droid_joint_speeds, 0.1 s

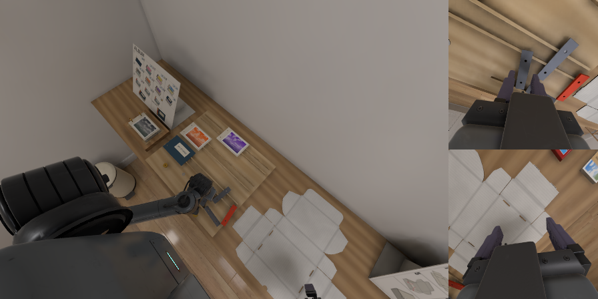R joints -42 3 13 136 -3 -78 31, 251 -355 131, 27 -20 -94, -56 -83 2, 94. L joints -29 15 -26 122 40 -89 8, 226 196 54, 0 0 -100, 32 -95 0, 36. Torso joints 577. Base. Head 47 66. Camera 201 44 867, 28 30 -91, 73 -68 0

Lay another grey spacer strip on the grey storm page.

[0.00, 0.05, -0.05, 0.00, 0.02, 0.00, 0.05, 0.00, -0.02, -0.21, 0.18, -0.16, -0.06, 0.14, -0.19, 0.62, 0.000, 0.000, 0.000, 0.00, 0.00, 0.00]
